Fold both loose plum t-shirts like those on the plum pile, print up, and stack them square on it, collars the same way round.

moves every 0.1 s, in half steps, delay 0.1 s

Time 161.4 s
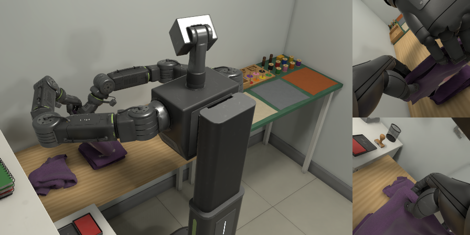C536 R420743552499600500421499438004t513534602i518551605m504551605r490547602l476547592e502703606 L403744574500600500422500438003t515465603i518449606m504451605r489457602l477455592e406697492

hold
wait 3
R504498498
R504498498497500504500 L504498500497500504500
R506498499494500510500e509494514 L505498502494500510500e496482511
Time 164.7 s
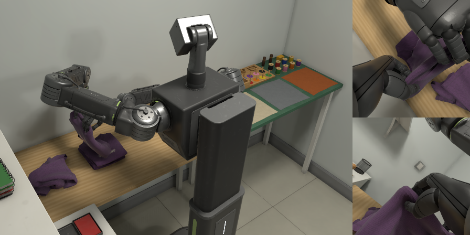C536 R421745553446575461442433453004t513535602i518551605m504551605r490547602l476547592e524728614 L404745575446574461442433454003t515466603i518450606m504452605r489457602l477456592e410672513

hold
hold
hold
R496498493501500497500 L494498492501500497500
R487498486503500496500 L484498486503500496500
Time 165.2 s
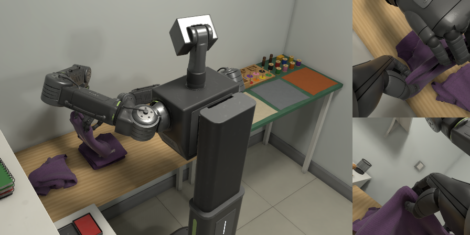C536 R421745553446575461442433453004t513535602i518551605m504551605r490547602l476547592e524728614 L404745575446574461442433454003t515466603i518450606m504452605r489457602l477456592e410673514

R479498479504500494500 L474498479504500494500
R475500476505500493500 L471500476505500493500
R473502476505500493500 L470502475507498492500
R473508476505500493500 L470504475507498492500
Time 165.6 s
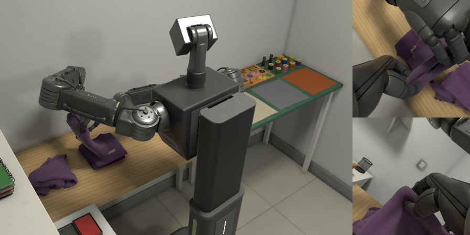C536 R418745550449577462440436452004t513535602i518551605m504551605r490547602l476547592e520727612 L400745572448577462440436452003t515466603i518450606m504452605r489457602l477456592e409674510

R473514477505502493500 L471512476505500493500
R475522476 L471522476504500494500
R475526476505500496500e467488474 L473526477504500494500
R473528477505500496500e463480474 L473528477505500496500
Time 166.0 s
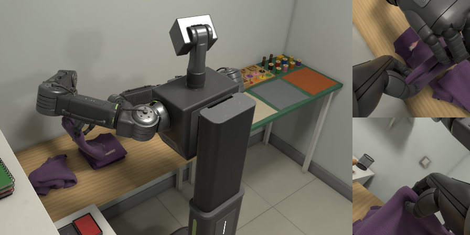C536 R413748546452580464437440450004t513535602i518551605m504551605r490547602l476547592e515725608 L395748569452580465437440450003t515466603i518450606m504452605r489457602l477456592e408676505

R473524477505500496500 L473524477505500496500i499514495
R474522479505500496500 L473522477
R477518480505500496500 L476518478503500496500
R480514481 L480516481
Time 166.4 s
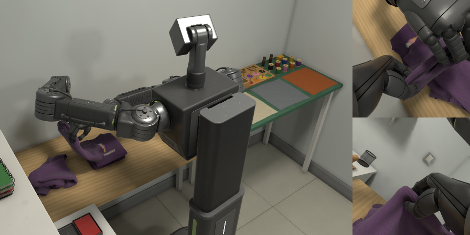C536 R408752543454582466436443449004t513535602i518551605m504551605r490547602l476547592e509723604 L391752565454582466436443449003t515466603i517450606m504452605r489457602l477456592e407679501

R489508486 L487510486
Lt500483493
R501500497 L499500498
R502498499500502500500 Lm500506497
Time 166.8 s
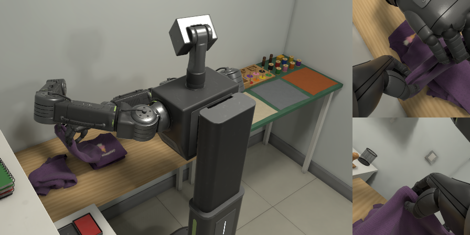C536 R406754541455583467435444448004t513535602i518551605m504551605r490547602l476547592e507724600 L388754563455583467435444448003t515466603i517450606m504452605r489457602l477456592e406681500

Lt500482492
R504498498
hold
hold
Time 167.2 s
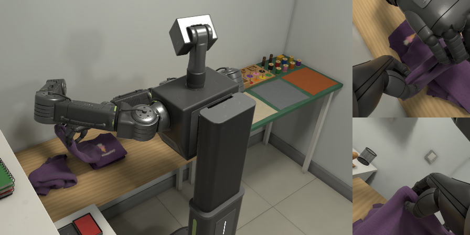C536 R405754541455583467435444449004t513535602i518551605m504551605r490547602l476547592e506723600 L388754563455583467435444448003t515466603i517450606m503452605r489457602l477456592e407681500

hold
hold
R512494507 L512496505
R522492514499500503500 L520492513
R529490519 L529490519499500503500e503488521
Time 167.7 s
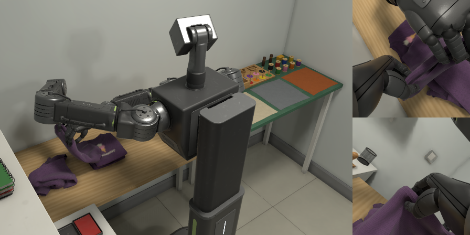C536 R406754541455583467435444449004t513535602i518551605m504551605r490547602l476547592e507723600 L389754563455583467435444448003t515466603i517450606m503452605r489457602l477456592e407681500

R535488521497500504500 L534490524
R536488525497500504500 L536490525498500505500
R539490525497500504500 L536492525
R541492525497498504500 L539492525497500504500
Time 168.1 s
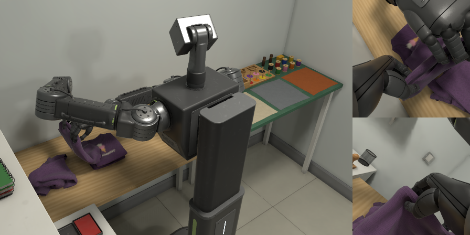C536 R411753545453582466436442449004t513535602i518551605m504551605r490547602l476547592e511723605 L393753567453582466436442449003t515466603i517450606m503452605r489457602l477456592e407679503

R542494526497498504500 L542494526497500504500
R544494527497500504500 L544494530497500504500
R545496529495500504500 L544496530498500505500
R548496530 L546496531498500505500
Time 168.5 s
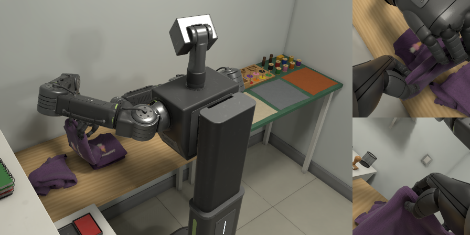C536 R416752550452580465437440450004t513535602i518551605m504551605r490547602l476547592e516725611 L399752571452580465437440450003t515466604i517450606m503452605r489457602l477456592e408678507

R548498530497500504500 L546498531497500504500e512490543
R548502530497500504500 L547502533497500504500e514490547
R548506530497500504500 L547506533497500504500e515496548
R548508530497498504500 L549510532497500504500
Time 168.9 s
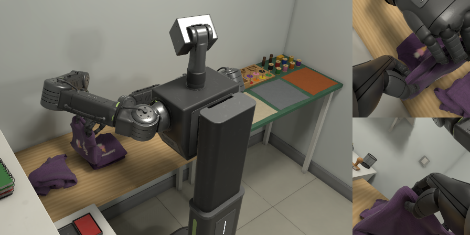C536 R423752555450579464439438451004t513535602i518551605m504551605r490547602l476547592e524726616 L406752576450579464439438451003t515466604i517450606m503452605r489457602l477456592e409677513

R548512530497498504500 L549512532497500504500
R548514530497500504500 L546514531497500504500
R545516529497500504500 L544516530497500504500
R544522527497500504500 L544522530497500504500
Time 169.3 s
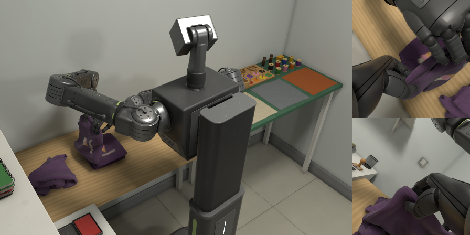C536 R430754560449577463440436452004t513535602i518551605m504551605r490547602l476547592e532729619 L413754581448577462440436452003t515466604i517450606m503452605r489457602l477456592e412677520

R542524526497500504500 L543526528497500504500
R541528525497500504500 L540530527
R538530524497500504500 L536530525497500504500
R536532523497500504500 L536532523
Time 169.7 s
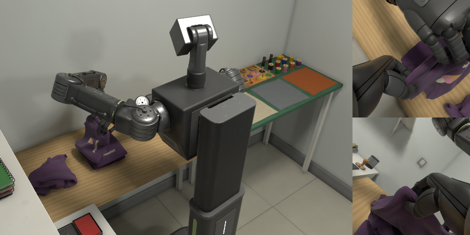C536 R437758564447576461441435453004t513535602i518551605m504551605r490547602l476547592e541735619 L419758586447576461441434453003t515466604i517450606m503452605r489457602l477456592e414679527

R530532521497500504500 L532532520498500505500
R529534519497500504500 L529532519e520514537
R527534518497500504500 L526534516
R525534515497500504500 L526532516499502503500
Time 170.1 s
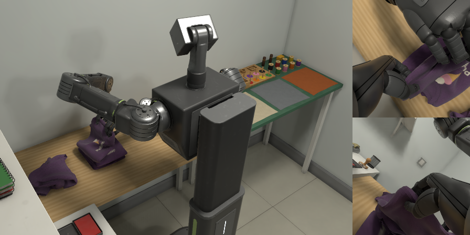C536 R441763567446574460442433453004t513535602i518551605m504551605r490547602l476547592e548741616 L423763589446574460443433453003t515466604i517450606m503452605r489457602l477456592e417682533

R522534514 L523532515499502503500
R520534513499500503500 L520532513497500504500
R519532511499500503500 L518530509
R513522505 L512522505
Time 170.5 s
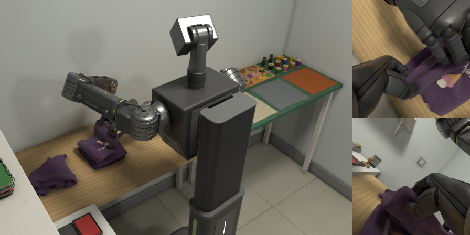C536 R445769570445573459443431454004t513535602i518551605m504551605r490547602l476547592e553746612 L427769592444573459443431454003t515466604i517450606m503452605r489457602l477456592e420685538

R508512503
L504504500
hold
hold
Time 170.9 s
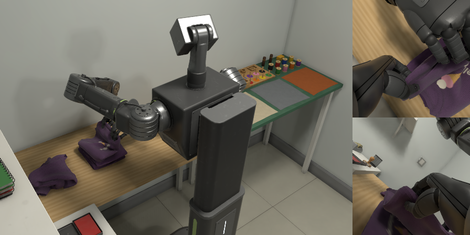C536 R446771571444572459444431454004t513535602i518551605m504551605r490547602l476547592e555748610 L428771593444572459444431454003t515466604i517450606m503452605r489457602l477456592e421687539

hold
hold
hold
R499498498 L499498498
R497498499 L496498497
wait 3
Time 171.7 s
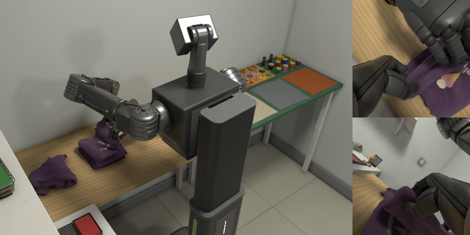C536 R445771571444572459444431454004t513535602i518551605m504551605r490547602l476547592e554748609 L428771593444572459444431454003t515466604i517450606m503452605r489457602l477456592e421687539

hold
R506506499498500501500 L507506501
R510512502 L512512505499500503500
R513518505497500504500 L515520508
R517522507497500504500e514514484 L518522509497502504500
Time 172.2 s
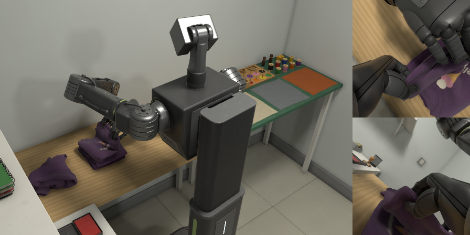C536 R446772571444572459444431455004t513535602i518551605m504551605r490547602l476547592e555749609 L428772593444572459444431454003t515466604i517450606m503452605r489457602l477456592e422687540

R517526507497500504500e514514482 L518526509497502504500
R517530507497500504500e514514482 L518528509498500505500
R515530508497500504500 L518530509498500505500
R515532508497500504500 L515532508498500505500
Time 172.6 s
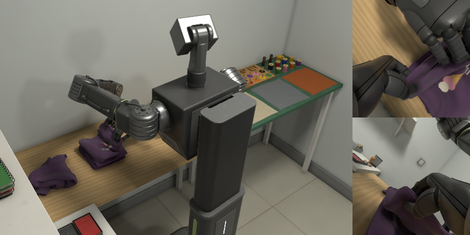C536 R448776572443570458445429456004t513535602i518551605m504551605r490547602l476547592e557751606 L431776594443570458445429456003t515466604i517450606m503452605r489457602l477456592e424690543

R514530506497502504500 L514530506498500505500e517536516
R512530505497502504500 L512530505497500504500e515540513
R511528504497500504500 L512528505497500504500
R509526505497500504500 L508526503
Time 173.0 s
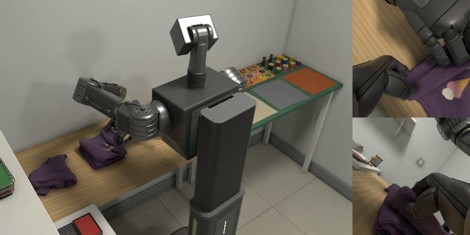C536 R450780574441568457447427457004t513535602i518551605m504551605r490547602l476547592e559754603 L433781596441568457447427457003t515466604i517450606m503452605r489457602l477456592e427695546

R506518504 L505518502499500503500
hold
R502504499
hold
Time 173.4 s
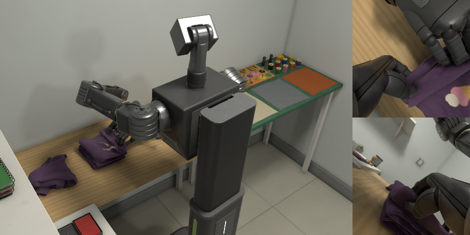C536 R451784574440567456448426458004t513535602i518551605m504551605r490547602l476547592e559755600 L434784597440567456448426458003t515466604i517450606m503453605r489457602l477456592e429698547

R501500497
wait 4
Lt499487495i500511496m501504498r500499500l500499500
Lt498497499i500505499m500500499r500495500l499495500
Lt498504500i500501499m500498500r500493500l500495500
L502500499t497505500i500500499m500497500r500493500l500495500
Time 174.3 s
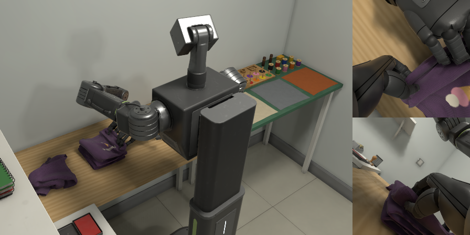C536 R451784574440567456448426458004t513535602i518551605m504551605r490547602l476547592e559755600 L434784597440567456448426458003t515467604i518450606m504452605r489456602l477455592e429698547

R502500499501500502500t501508497i500492497m500496498r500501500l500502500 Lt497506500i500498499m500495500r500494500l500494500
Rt500498501i500498499m500500499r500505500l500506500 Lt498505501i500497500m500495501l500495500
Rt499489502i500503500m500504500r500508500l500508500 Lt498506500i500496500m500492501r500495500l500494500
Rt499490502m500503500r500506500 L502500499500502500500t499505500m500491502l500495500
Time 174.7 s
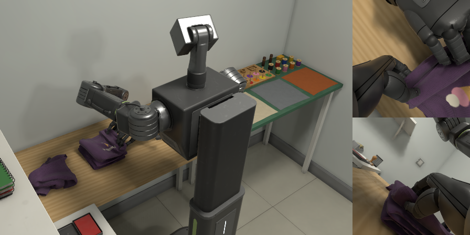C536 R451784574440567456448426458004t513535602i518551605m503551605r490547602l476548592e559755600 L434784597440567456448426457010t513473604i518449605m503451604r489449602l477449592e429698547

R503498501t499486502i500508501m500506501r500507500l500508500 L503500501t500503500i500496500m500488502r500495500l500495500
R504498503502500499500t500494501i500504500m500502500r500503500l501504500 L504500500t501501500m500490501r500497500
R511498508503500496500t500495500i500504500m500503500r500504500l501504500 L512500505501500497500t501501500m500489501r500497500l500497500
R520498513505500496500t500496500 L521500512502500495500i500498500m500490501
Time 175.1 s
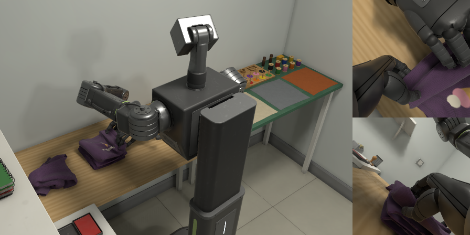C536 R451784575440566456448425458019t512524604i518556605m503556605r490556602l476557592e560755600 L434784597440567457448426458021t512478604i518445605m504446604r489444602l477442592e429698548

R531498523505500493500t500495500m500502500l500502500 L532498520504500494500m500491502
R541498529505500493500r500501500 L540498527505500493500t500502500i500498500m500492502r500499500l500498500
R544496532505500491500t500499500 L544496530507500492500m500500501l500499500
R545494529506500490500i500501500m500501500r500501500l500501500 L544494530509498491500m500505499r500499500l500499500
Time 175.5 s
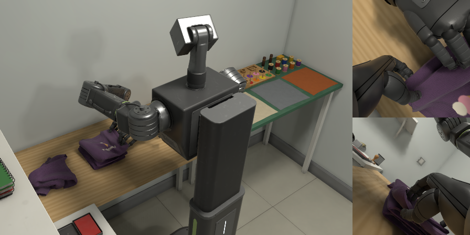C536 R455784578442570458446428456027t512519604i518558605m503558605r490558602l477560592e563754603 L438784600442569458446428457028t512479604i518442605m504435606r489442602l477440592e431699549

R543490524508502485500e536466542 L538490528514496487500m500506499
R538488519511504481500r500501500e533456550 L533486526516494483500r500499500l500499500
R537484517513506476500 L529482524520492481500m500502500
R535480516513506476500m500501500l500501500 L526478521520492481500t500501500i500499500r500499500
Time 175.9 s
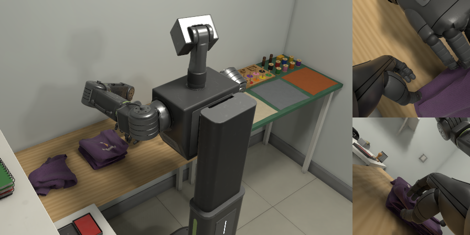C536 R462783582447575461440434454027t512519604i518559605m503559605r490559602l477561592e570749609 L445783605447575461442434452027t512480604i518441605m504440605r489441602l477439592e433700550

R535476512513506476500 L525474519520492481500
R534472510511506477500t500499500i500501500r500501500 L522470518520492481500l500499500
R533470508512506479500 L522468518520494481500m500499500e482490486
R530470507512506479500 L518468518518494482500r500499500e484488486
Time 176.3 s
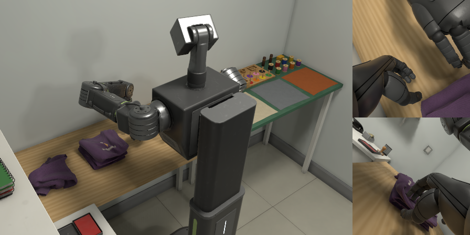C536 R468780585456584469431446452028t512519604i518559605m503560605r490560602l477562592e574740618 L449780609456584468438446443028t512481604i518440605m504440605r489440602l477438592e430699548

R529470506512506479500 L517466516518494482500
R527468505510506480500m500501500l500501500 L514466515516492483500t500501500i500499500
R527468500508506480500 L512466512515494486500
R524470499509504482500 L512468510514494487500
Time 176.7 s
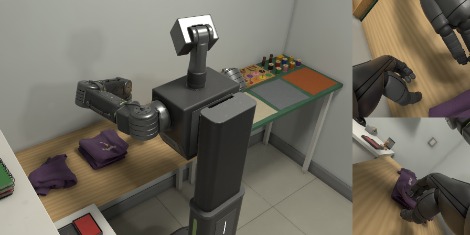C536 R472777586464590475425456451029t512518604i518560605m503560605r490561602l477562592e576731624 L452776612464590474436456437029t512481604i518440605m504440605r489439602l477438592e427697545

R517478498e501474515 L508476507511496490500
R509488500
hold
hold
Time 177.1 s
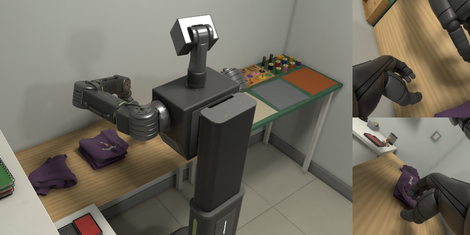C536 R476772587471594480420465451030t512518604i518560605m503561605r490561602l477563592e577726627 L454771614472594479435465432030t512482604i518439605m504439605r489439602l477438592e425696543

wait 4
L500500496
hold
hold
hold
L481486480505500496500
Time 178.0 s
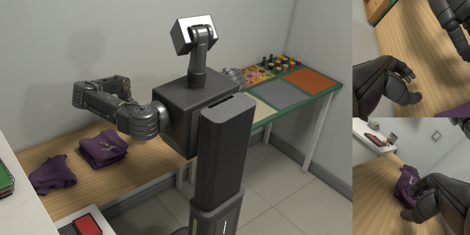C536 R476772587472594480420465451030t512518604i518560605m503561605r490561602l477563592e577726627 L454771614472594480435466432030t512482604i518439605m504439605r489439602l477438592e425696543

L463474465508498489500
L443462448511498486500
L434460437514496482500e440488409
L427460429515496481500
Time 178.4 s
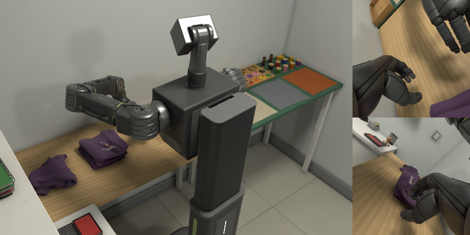C536 R476772587472594480420465451030t512518604i518560605m503561605r490561602l477563592e577726627 L448768609477596484434472430030t512482604i518439605m504439605r489439602l477438592e420695537

L427462424515496480500
L426468416516496479500
L426476412515496480500
L427486404512494483500e472510378
